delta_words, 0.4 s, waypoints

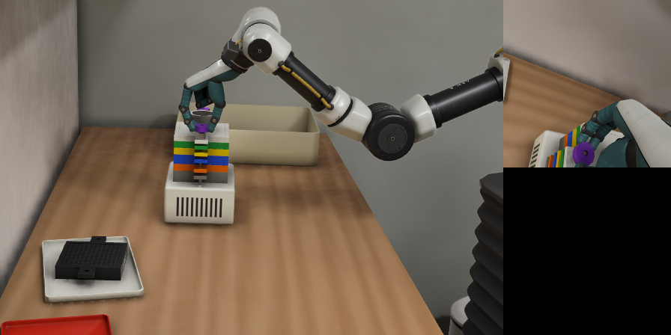R -77 418 1596, 0 100 0, -94 0 34, 18, tips 12 31 124, 24 64 125, 5 64 125, -10 43 56, -22 42 50. Base. Camera 623, 1 30 95, 100 -5 0

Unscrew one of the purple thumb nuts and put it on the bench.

R up 1 away 2 ccw 17 close 15t504519493i498492497m500489495r500500500l500500500 B500500500
